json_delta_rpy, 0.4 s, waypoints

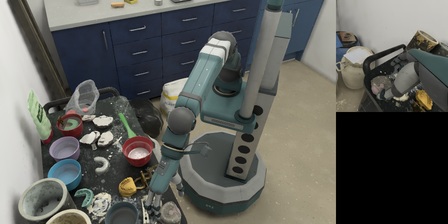R 80 729 892, -25 15 -96, 40 92 4, 80, tips 15 0 124, 21 95 125, 4 94 125. Camera -53 1055 1563, 28 -68 -68, -93 -37 -1

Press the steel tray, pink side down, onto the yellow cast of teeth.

{"arm": {"position": {"x": -0.1, "y": -0.1, "z": -4.2}, "rotation": {"roll": 0.1, "pitch": 0.0, "yaw": 0.0}, "thumb": {"thumb_x": -0.4, "thumb_y": -0.5, "thumb_z": -0.2}, "index": {"index_x": 0.1, "index_y": 0.0, "index_z": 0.0}, "middle": {"middle_x": 0.1, "middle_y": 0.2, "middle_z": 0.0}}}
